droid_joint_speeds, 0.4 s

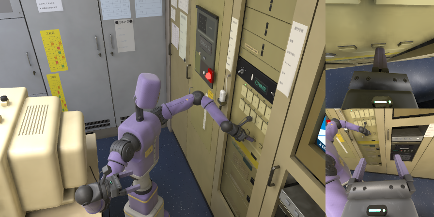R joints 16 59 63 97 -49 103 -26, 227 -335 1324, 55 83 -7, 83 -55 2, 68. L joints -55 131 34 87 -132 48 98, 504 363 1125, 68 46 -56, 56 -83 0, 0. Torso joints 465. Camera 686 -863 2078, -44 72 -54, 86 51 -2

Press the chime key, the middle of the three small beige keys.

[0.00, 0.00, 0.02, 0.00, 0.01, 0.01, 0.01, 0.00, 0.41, -0.17, -0.03, 1.01, -0.15, 0.70, 0.36, 0.41, 0.000]
